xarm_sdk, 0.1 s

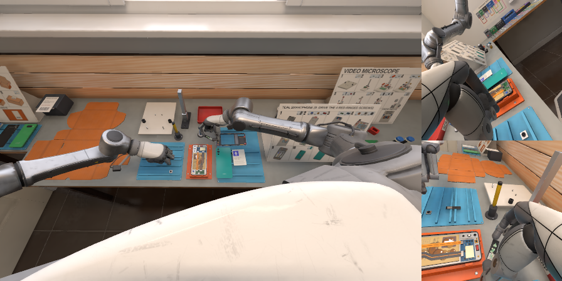R 496 -132 83, -26 29 -92, 75 67 0, 25, tips 15 22 123, 17 78 124, 7 48 68, -11 47 60. L 421 78 94, -9 -29 -95, 30 91 -30, 0, tips 23 -48 87, 19 -52 134, 6 -47 80, -11 -44 71. Base. Head -18 60. Camera 118 -21 743, 47 -16 -87, -31 -95 0
right.set_servo_cartesian([495.6, -131.9, 83.2, -180.0, -22.7, 131.7])
right.set_gripper_position(203)
right.move_thumb(15.0, 22.2, 122.6)
right.move_index(16.8, 78.0, 123.7)
right.move_middle(6.7, 48.4, 68.1)
right.move_ring(-10.7, 46.8, 60.3)
left.set_servo_cartesian([421.4, 78.1, 93.8, -162.6, 0.5, 162.0])
left.set_gripper_position(0)
left.move_thumb(22.5, -47.8, 86.5)
left.move_index(18.6, -51.6, 134.5)
left.move_middle(6.2, -46.7, 79.9)
left.move_ring(-10.7, -43.5, 71.1)
base.move(0.0, 0.0, 0.0)
head.move(-18.1, 59.9)

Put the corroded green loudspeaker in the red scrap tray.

right.set_servo_cartesian([548.6, -147.6, 81.4, -179.6, -22.3, 119.0])
right.set_gripper_position(80)
right.move_thumb(17.0, 34.7, 119.6)
right.move_index(18.8, 65.5, 119.7)
right.move_middle(6.7, 48.4, 67.6)
right.move_ring(-10.7, 46.9, 60.1)
left.set_servo_cartesian([420.6, 78.9, 93.0, -162.4, 0.2, 161.8])
left.move_thumb(23.0, -47.8, 86.6)
left.move_index(17.9, -52.2, 134.8)
left.move_middle(6.2, -46.7, 79.8)
left.move_ring(-10.6, -43.5, 71.0)
head.move(-17.9, 59.9)
